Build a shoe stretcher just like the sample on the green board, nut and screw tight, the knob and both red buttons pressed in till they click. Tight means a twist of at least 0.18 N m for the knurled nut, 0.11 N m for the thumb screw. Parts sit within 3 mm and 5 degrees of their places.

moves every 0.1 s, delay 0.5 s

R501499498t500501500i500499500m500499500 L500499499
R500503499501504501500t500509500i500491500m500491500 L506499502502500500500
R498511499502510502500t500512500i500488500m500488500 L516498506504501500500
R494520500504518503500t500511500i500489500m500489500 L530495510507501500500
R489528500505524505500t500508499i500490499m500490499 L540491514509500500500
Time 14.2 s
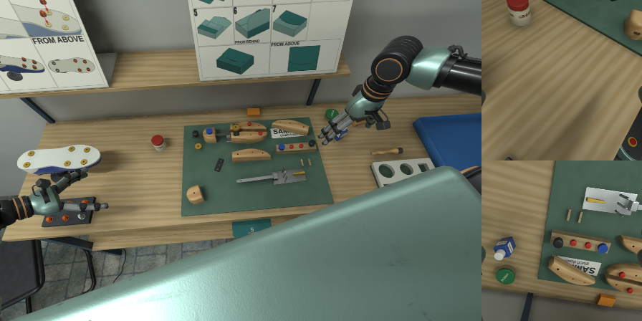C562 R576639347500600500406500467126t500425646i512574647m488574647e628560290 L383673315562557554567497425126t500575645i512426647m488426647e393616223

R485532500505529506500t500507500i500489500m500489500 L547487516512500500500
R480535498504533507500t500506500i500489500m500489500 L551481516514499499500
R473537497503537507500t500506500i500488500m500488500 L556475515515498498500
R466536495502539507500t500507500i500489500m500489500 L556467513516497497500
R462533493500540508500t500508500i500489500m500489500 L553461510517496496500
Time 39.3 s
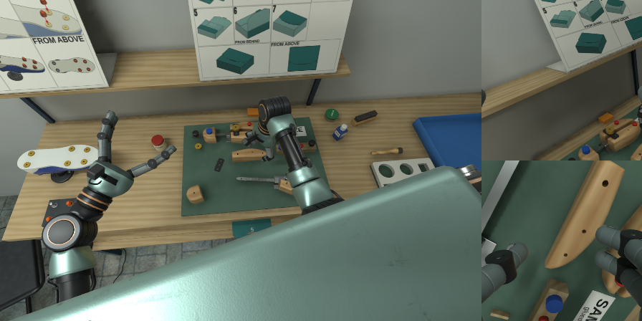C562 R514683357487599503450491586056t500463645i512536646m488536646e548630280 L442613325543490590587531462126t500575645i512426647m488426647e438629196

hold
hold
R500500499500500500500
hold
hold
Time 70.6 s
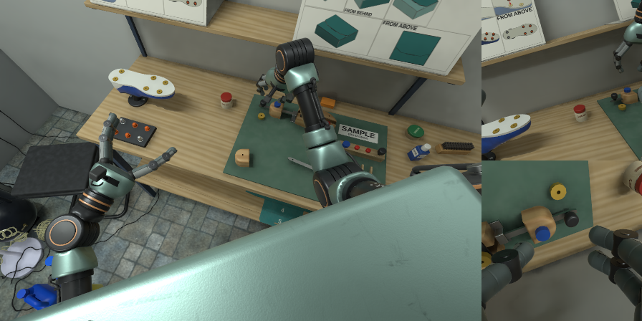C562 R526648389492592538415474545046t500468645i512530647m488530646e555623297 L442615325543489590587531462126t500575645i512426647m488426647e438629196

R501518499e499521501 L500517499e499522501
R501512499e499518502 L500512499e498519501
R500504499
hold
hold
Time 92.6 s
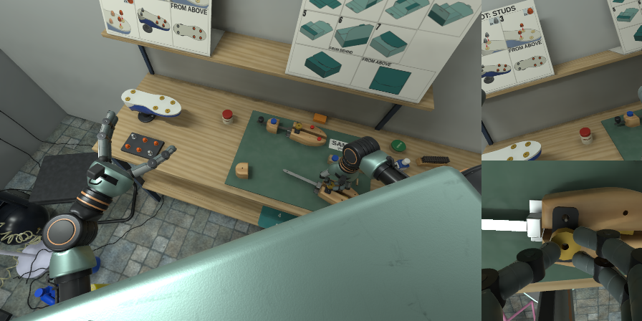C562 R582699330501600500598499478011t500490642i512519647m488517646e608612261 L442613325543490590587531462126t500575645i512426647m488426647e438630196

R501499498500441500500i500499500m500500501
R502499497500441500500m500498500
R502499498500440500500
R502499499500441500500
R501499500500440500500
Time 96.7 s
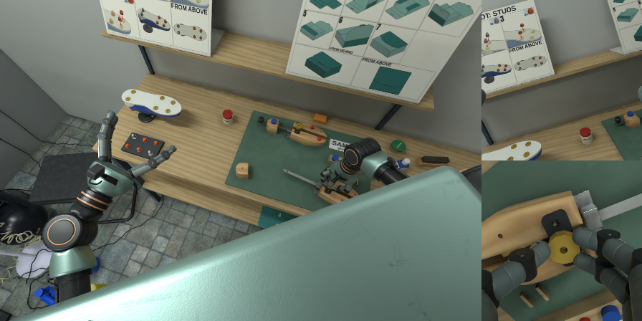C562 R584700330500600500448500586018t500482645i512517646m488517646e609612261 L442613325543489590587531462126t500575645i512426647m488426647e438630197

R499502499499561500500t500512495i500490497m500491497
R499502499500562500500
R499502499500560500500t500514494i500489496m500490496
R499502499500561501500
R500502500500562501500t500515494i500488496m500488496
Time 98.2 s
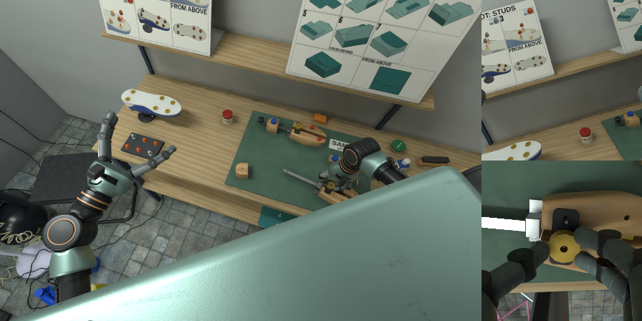C562 R583700330500600500599500487022t500480645i512519646m488519646e608612261 L442613325543490590587531462126t500575645i512426647m488426647e438630196

R501499498500440500500t500498501
R501499499500440500500i500501500m500501500
R501499499500439500500
R501499500500441500500t500499500
R501499500500441500500
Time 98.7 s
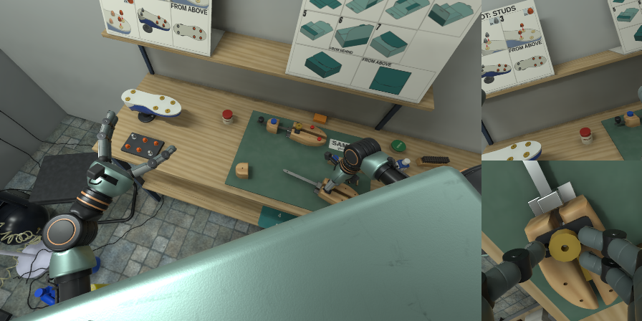C562 R583700330500600500569500573028t500477645i512522646m488523646e609612261 L442613325543490590587531462126t500575645i512426647m488426647e438630197

R501499500500440500500
R500500500500439500500
R500500500500439500500
R500499500500441500500
R500498500500441500500
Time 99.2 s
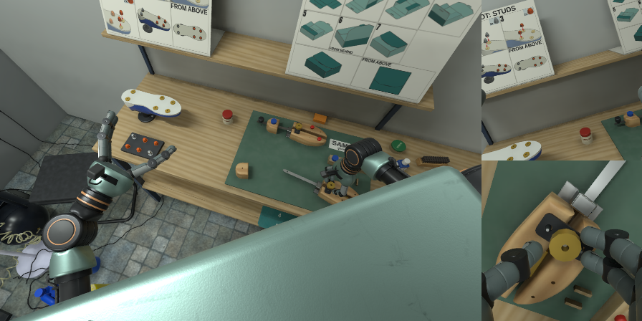C562 R584699330500600500460500592031t500475645i512524646m488524646e609611261 L442613325543490590587531462126t500575645i512426647m488426647e438630197

R499499500501440500500
R499499500501439500500
R499499500500440500500
R499499500500441499500
R499499500500440499500
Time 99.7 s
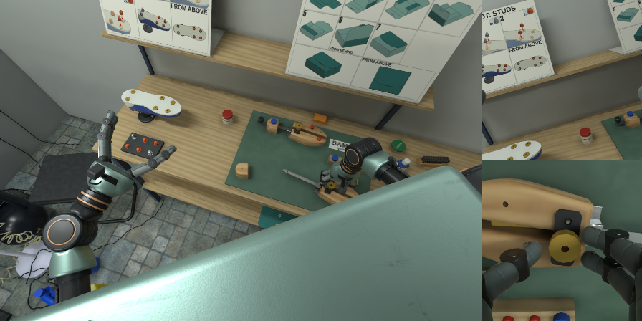C562 R584700330500600500400500510032t500475645i512524646m488524646e609612261 L442613325543490590587531462126t500575645i512426647m488426647e438630197

R499499500500448500500t500505500i500495500m500495500
R499499500500466500500
R499499499500484500500
R499499499t500505500i500495500m500495500
Rt500505500i500495500m500501500
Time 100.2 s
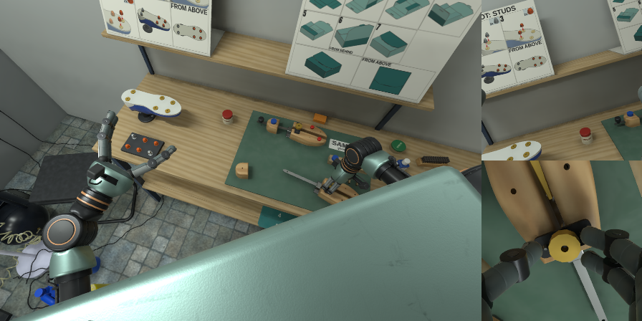C562 R584700331500600500443500418032t500475645i512524646m488524646e609612261 L442613325543490590587531462126t500575645i512426647m488426647e438630197

Rt500502500i500499500m500499500
Rt500506498i500495498m500494498
R500501499500509500500t500513494i500490496m500487496
R501503499501532500500t500512495m500489496
R501505498501552500500t500513494i500489496m500489496
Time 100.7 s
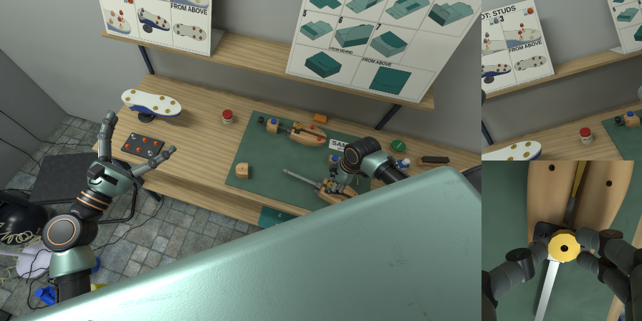C562 R583700331500600500483500401021t500481645i512518647m488519647e608612261 L442613325543490590587531462126t500575645i512426647m488426647e438630197

R501504498500560500500t500514493i500487495m500487495
R500504498500561500500t500518492i500485495m500485495
R500503498500562500500t500520491i500484494m500484494
R500503497500560501500
R500503497500561501500
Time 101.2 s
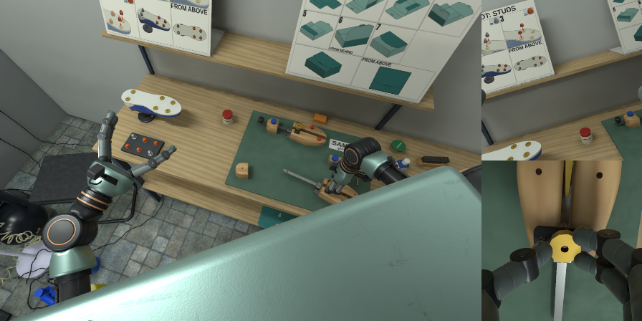C562 R584700331500600501447501415017t500483644i512517646m488517646e609612261 L442613325543489590587531462126t500575645i512426647m488426647e438630197

R499503497500560501500
R499503498499561500500
R498503498499560500500
R498503498500561501500
R498503498501561501500
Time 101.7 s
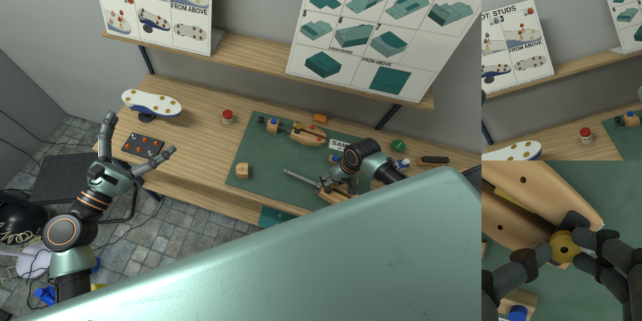C562 R584700331501600501400501495016t500484644i512516645m488517645e608612261 L442613325543489590587531462126t500575645i512426647m488426647e438630197

R498503499500561501500
R498503499500561500500
R498503499500561500500
R498503500500562500500
R498503500500561501500
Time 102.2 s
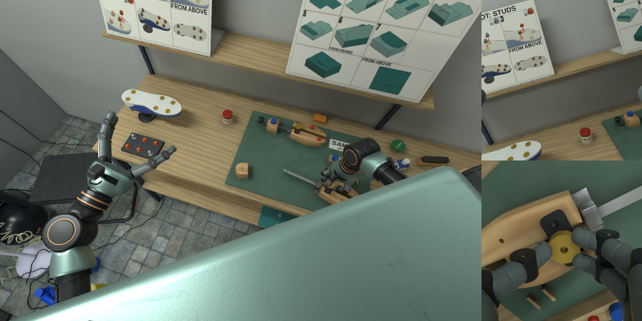C562 R584700330500600500456500590016t500483644i512516645m488517645e608612261 L442613325543489590587531462126t500575645i512426647m488426647e438630197

R498503500500561501500
R498503501500561500500
R499503501500560500500
R499503501501560500500
R499503501501560500500
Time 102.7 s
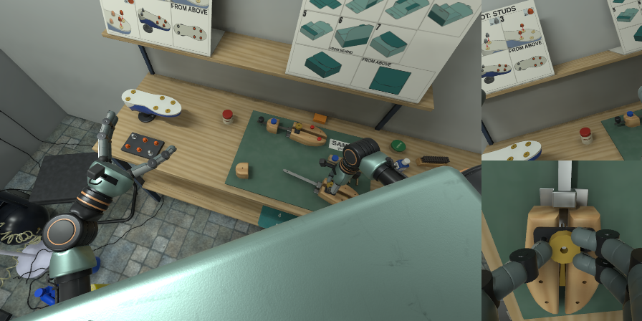C562 R583700331500600499558500582016t500484644i512516645m488517645e608613261 L442613325543489590587531462126t500575645i512426647m488426647e438630197

R500502501500554500500t500512495i500491497m500491497
R500499501500535501500t500502500i500498500m500498500
R500497500500508500500t500499500i500501500m500501500
R499498499500475500500t500497500i500502500m500502500
R499499499500451500500t500497499i500503499m500503499
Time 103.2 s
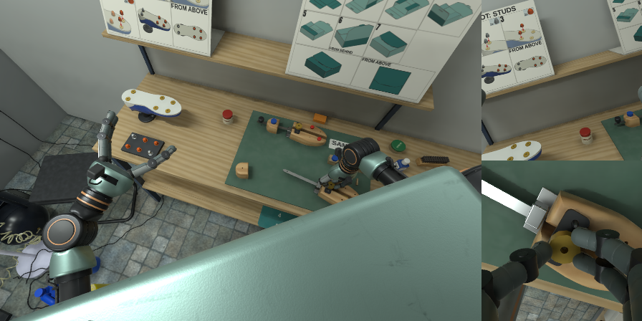C562 R583700331500600500599500489016t500484644i512516645m488517645e608613262 L442613325543489590587531462126t500575645i512426647m488426647e438630197

R499499498500442500500t500497500i500503500
R499499498500440500500i500502500m500502500
R499499497500440500500i500502500
R500499498500441500500t500498501i500502501m500502501
R501499498500441500500i500502500
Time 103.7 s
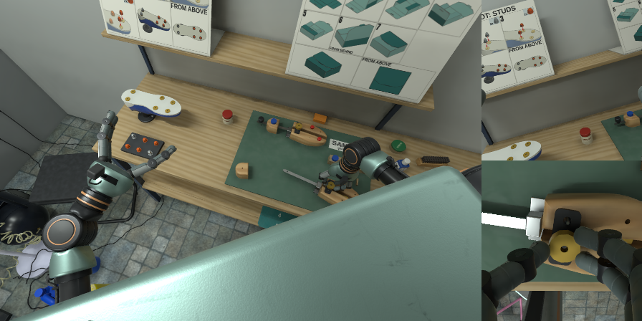C562 R583700331500600500600500494022t500481644i512519646m488520646e608612261 L442613325543490590587531462126t500575645i512426647m488426647e438630197

R501499498500440500500t500498500
R501499498500439500500t500498500i500502500m500501500
R501499499500440500500t500498500m500501500
R501499499500441500500
R501499499500440500500m500501500
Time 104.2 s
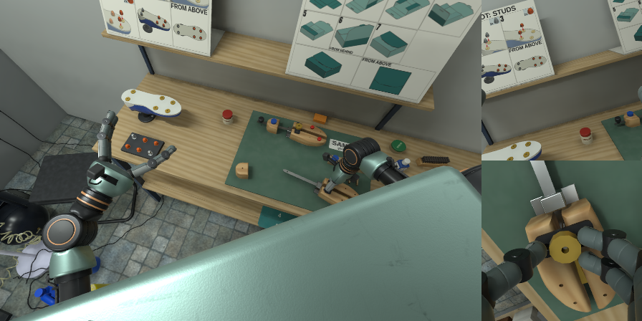C562 R583700330500600500554501584027t500478645i512522646m488522646e608612261 L442613325543490590587531462126t500575645i512426647m488426647e438630197

R501499500500440500500
R501499500500441500500
R501499500500440500500
R500499500500441500500
R500499500500440500500
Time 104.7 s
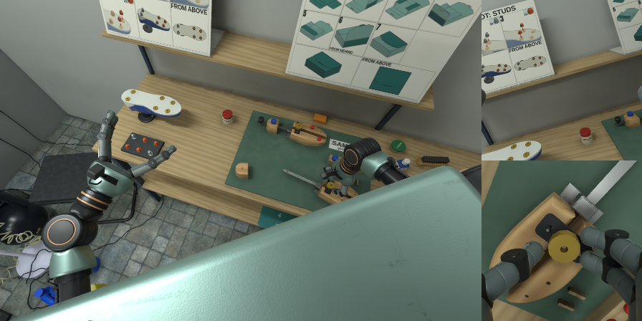C562 R583700330500600499461501592030t500476645i512523646m488523646e609612261 L442613325543490590587531462126t500575645i512426647m488426647e438630197

R499499501500440500500
R499499501501440500500
R499499500501439500500
R500499499500440500500
R500499500500441499500
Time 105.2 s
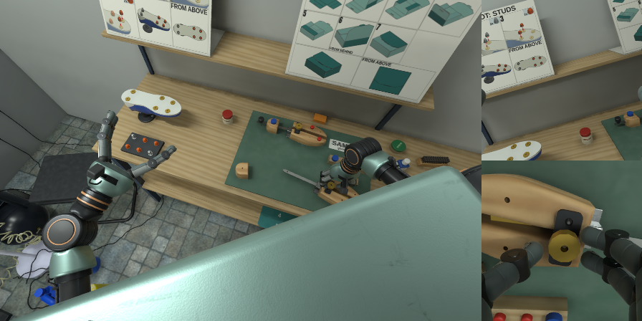C562 R584700330500600500400500501031t500476645i512523646m488524646e609612261 L442613325543490590587531462126t500575645i512426647m488426647e438630197

R500499500500447500500t500504500i500496500m500496500
R499499500500464500500
R499499499500483500500m500496500
R499499499500494500500t500504500i500496500m500496500
Ri500496500m500495500
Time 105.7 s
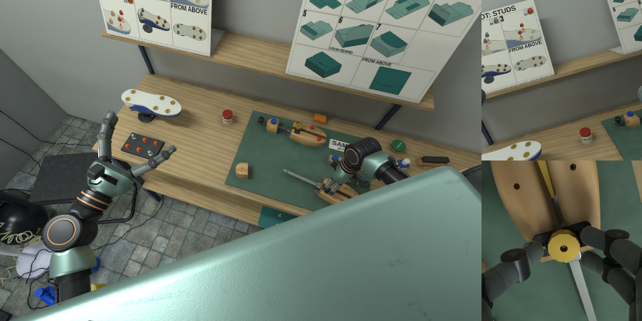C562 R584700331500600500450500413031t500476645i512523646m488524646e609612261 L442613325543490590587531462126t500575645i512426647m488426647e438630197

Rt500504500m500499500
Rt500500501i500500501m500499500
R500501499501508500500t500508497i500494498m500492497
R500503499501530500500t500515493i500488495m500486495
R501505498500551500500t500515493
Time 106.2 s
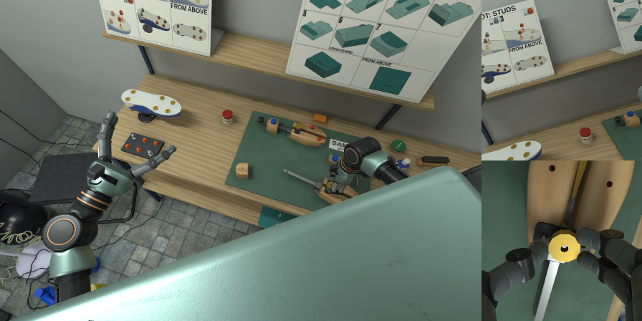C562 R583700331500600500483500401020t500481645i512518646m488519647e609612261 L442613325543490590587531462126t500575645i512426647m488426647e438630197

R501504498500559500500t500516493i500488495m500486495
R500504498500561500500t500518492i500486495m500484494
R500503498500561500500t500519491i500485494m500483493
R500503498499562500500m500483494
R499503498500561500500
R499503498500562501500
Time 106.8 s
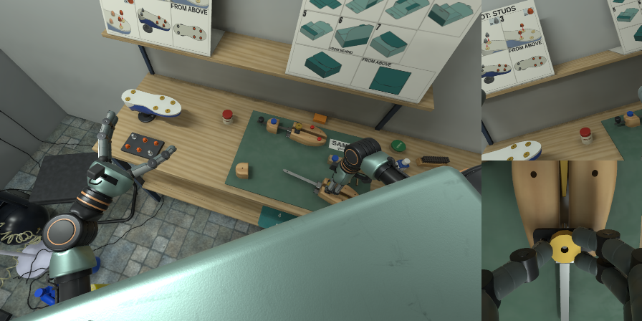C562 R584700331500600501440501420016t500484644i512516645m488518646e608612261 L442613325543489590587531462126t500575645i512426647m488426647e438630197

R499503498500561501500
R499504498500561501500
R498504498500560500500
R498503499500560500500
R498503499500560501500
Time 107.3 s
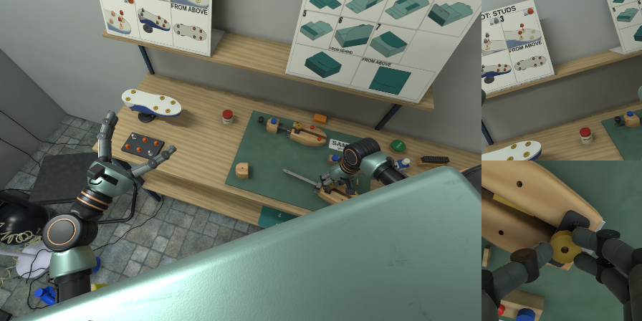C562 R584700331501600500401501514015t500484644i512516645m488517646e608613261 L442613325543489590587531462126t500575645i512426647m488426647e438630197

R498503499500560501500
R498503500500561501500
R498504500500561500500
R498504500500561500500
R499503501500560500500
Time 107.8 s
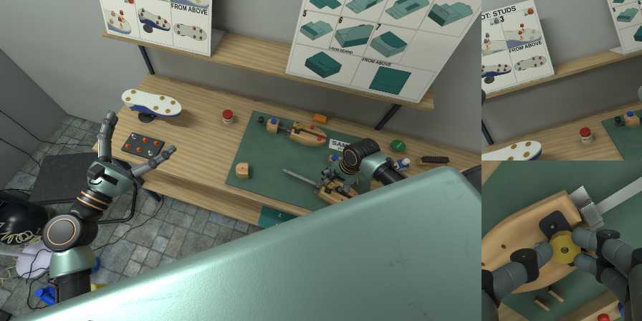C562 R584700330501600500464501593015t500484644i512516645m488517646e608613261 L442613325543489590587531462126t500575645i512426647m488426647e438630197

R499503501500560501500
R500503501500561501500
R500503501500561500500
R500504501500561500500
R500503501500555500500t500512495i500490497m500489496
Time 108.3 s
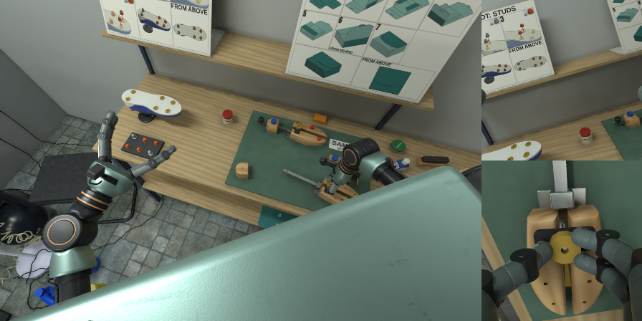C562 R583700331500600499556500583016t500484644i512516645m488518646e608613262 L442613325543489590587531462126t500575645i512426647m488426647e438630197

R500500500500536500500t500503499i500498499m500497499
R500498500500511500500t500499500i500501500m500501500
R500498499500479500500t500498500i500502500m500502500
R499498499500454500500t500497500i500503500m500503500
R499499498500442500500t500497500i500503500
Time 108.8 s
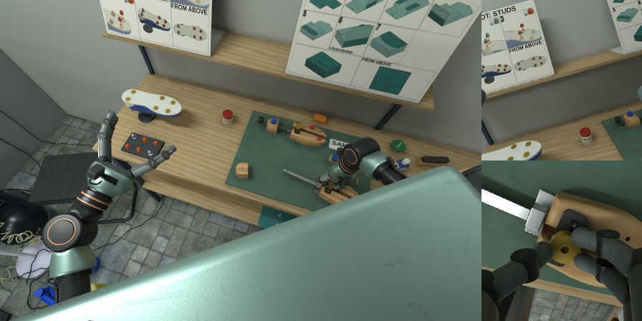C562 R583701331499600500598501481015t500484643i512516645m488518646e608613262 L442613325543489590587531462126t500575645i512426647m488426647e438630197

R499499497500440500500m500502500
R500499497501441500500t500498500i500502500
R500499497501439500500t500497501i500502501m500502501
R501499498500441500500t500497501i500502501m500502500
R501499499500441500500t500497501i500502501
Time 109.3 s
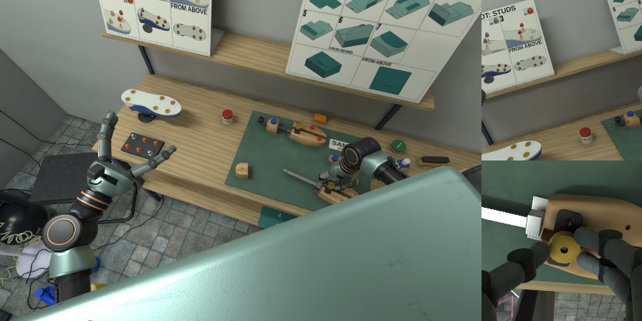C562 R583700331499600500600501503022t500481644i512519645m488521646e608613261 L442613325543490590587531462126t500575645i512426647m488426647e438630196

R501499499500441500500i500502500m500501500
R501499498500440500500
R501499499500440499500t500499500i500501500
R501499499500440500500
R500499500500440500500
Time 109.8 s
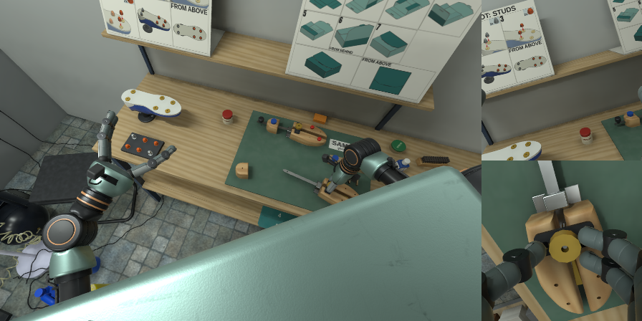C562 R583700330499600499546501589029t500477645i512522646m488523646e608612261 L442613325543490590587531462126t500575645i512426647m488426647e438630197

R501499500500440500500
R500499500500440500500
R500499500500441500500
R500499500500441500500
R500500501500439500500
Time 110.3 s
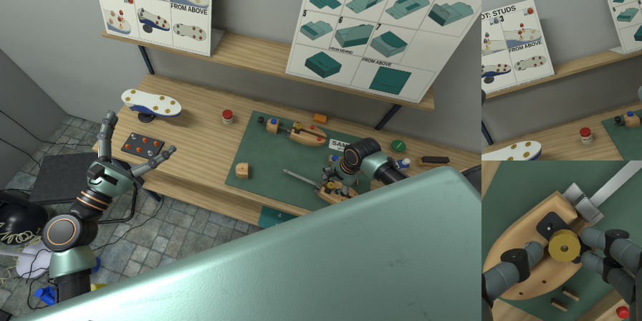C562 R583700330500600499454501589031t500476645i512524646m488524647e609612261 L442613325543490590587531462126t500575645i512426647m488426647e438630197

R500499501500439500500
R499499500501440500500
R499499500501441500500
R499499499500440500500
R499499500500444500500t500504500i500495500m500495500
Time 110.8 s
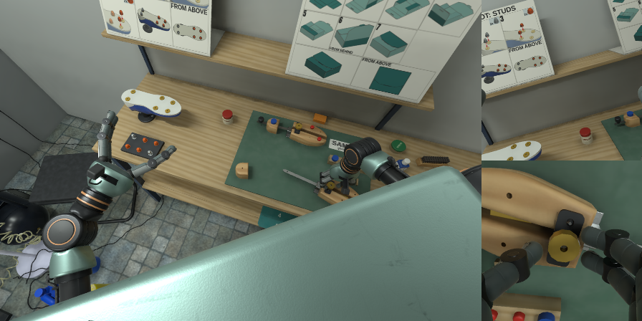C562 R584700330500600499400500493032t500475645i512524646m488524647e608612261 L442613325543490590587531462126t500575645i512426647m488426647e438630197

R499499499500463500500t500509500
R500499499500482500500t500504500m500495500
Rt500504500i500495500m500495500
R500499499500498500500t500499500i500495500m500498500
Ri500501500m500499500
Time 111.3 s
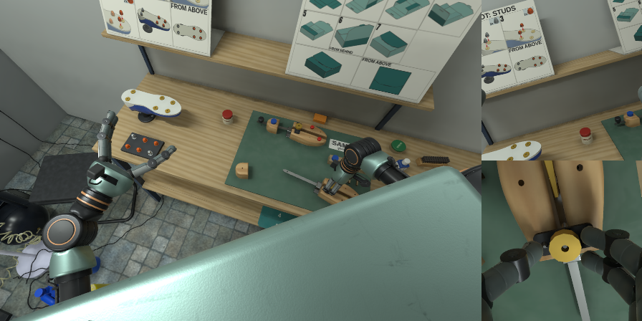C562 R584700331500600500458500409031t500475645i512524646m488524647e608612261 L442613325543490590587531462126t500575645i512426647m488426647e438630197

Rt500509497i500495498m500493498
R500500500501506500500t500517493i500490495m500487495
R500503499501526499500t500513495i500491497m500490496
R500505499500546499500t500512495i500490496m500487495
R500505498500557500500t500513495i500489497m500485495
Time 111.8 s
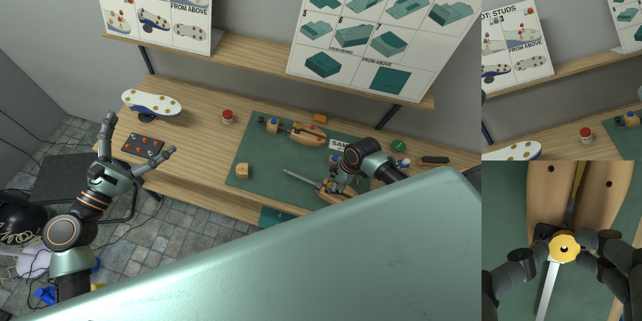C562 R584700331500600500483500402021t500480645i512518647m488519647e609612261 L442613325543490590587531462126t500575645i512426647m488426647e438630197

R500504498500559501500t500516494i500487496m500484494
R500504498500560501500t500518492i500486495m500482493
R499504498499560500500t500519492i500486495m500482493
R499504498499559500500t500519491
R499505499500560501500
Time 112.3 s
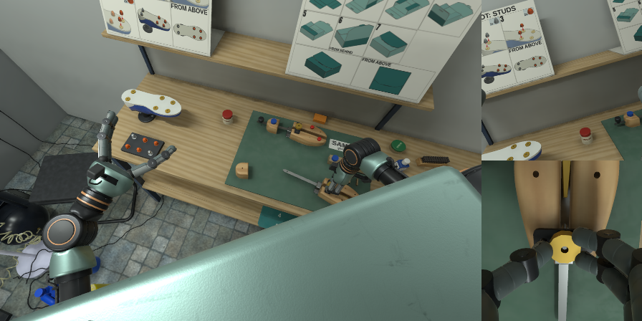C562 R584700331501600501443501418017t500484644i512516645m488519646e608613262 L442613325543489590587531462126t500575645i512426647m488426647e438630197

R499505499500561501500
R499504499500559501500
R498505499500560501500
R498505499500559501500
R498505500500561500500t500516494i500488496m500484494
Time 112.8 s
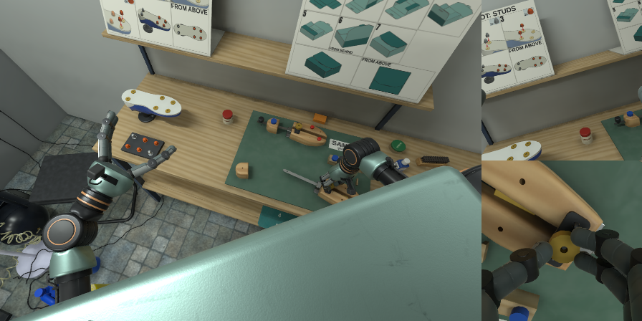C562 R584700331501600500400501497016t500484644i512515645m488518646e608613262 L442613325543489590587531462126t500575645i512426647m488426647e438630197

R499505500500560500500
R499505500500559501500
R499504500500555501500t500511496i500492497m500489496
R499501499500538501500t500504499i500498499m500497499
R499498499500514500500t500499500i500501500m500501500
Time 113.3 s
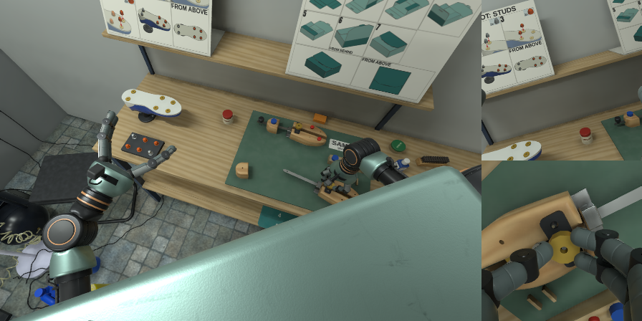C562 R583700331500600500457501590015t500484643i512515645m488518646e608613262 L442613325543489590587531462126t500575645i512426647m488426647e438630197

R500498499500481500500t500498500i500503500m500502500
R501499499500454500500t500496500i500504500m500503500
R501500498500441500500i500504500m500503500
R501499498500438500500
R501499499500438500500t500499500
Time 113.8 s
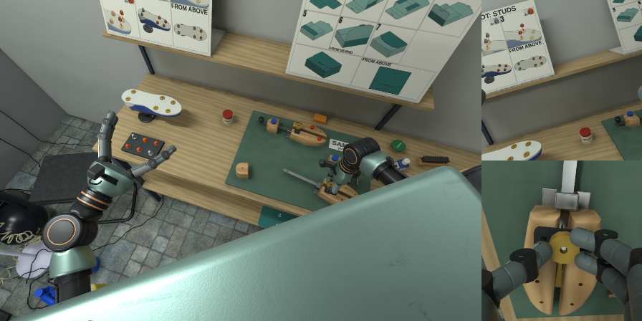C562 R583700331499600499538501592016t500484644i512515645m488519646e608613261 L442613325543489590587531462126t500575645i512426647m488426647e438630197

R501499500500438500500t500498501i500503501m500501500
R501500500500438500500t500497501i500503501m500501500
R501499500500439500500t500497501i500504501
R501499500500439500500t500497501
R500499500500443500500t500504500i500496500m500496500
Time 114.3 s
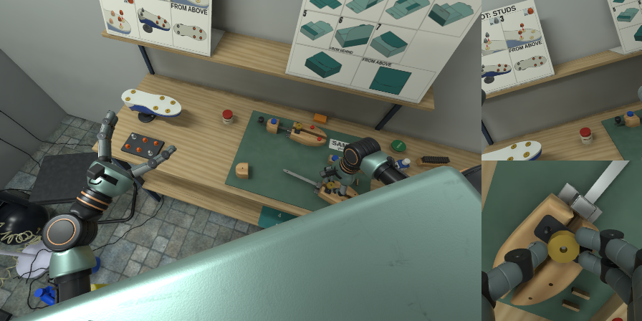C562 R583700330500600499457501590024t500479644i512520645m488522646e608612261 L442613325543490590587531462126t500575645i512426647m488426647e438630197

R500499500500461500500i500496500
R500499500500480500500t500505500
R500499499t500504500i500496500m500496500
Rt500504500i500501500m500496500
Ri500501500m500496500
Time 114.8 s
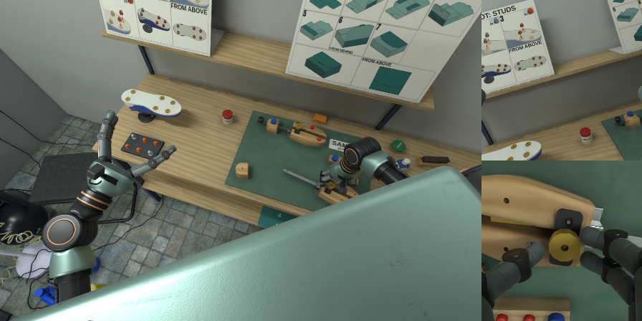C562 R584700331501600499400501503030t500476645i512523646m488523646e608612261 L442613325543490590587531462126t500575645i512426647m488426647e438630197

Rt500504498i500496499m500497499
R500500499501503500500t500512495i500489497m500491497
R500504499501513500500
R500507498501524500500t500509497i500492498m500492497
R500507498501530501500t500511496i500491497m500490496
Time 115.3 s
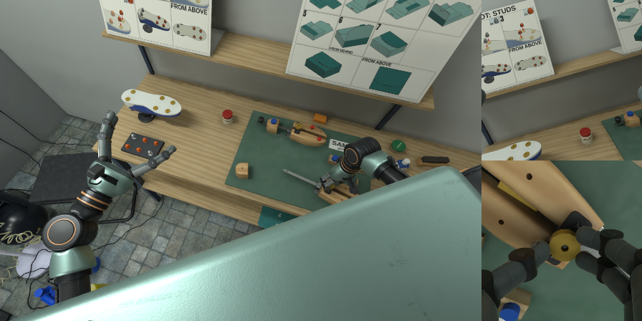C562 R584700331501600499403501477020t500483646i512521647m488518647e608612261 L442613325543490590587531462126t500575645i512426647m488426647e438630197

R501506498500532501500t500513495i500489497m500489496
R501506498499532501500t500516493i500488496m500487495
R501506498499532500500t500519491i500486495m500485494
R500505498500532500500t500520490i500484494m500483493
R500505498500531500500t500520491m500483494
R500505498500524500500
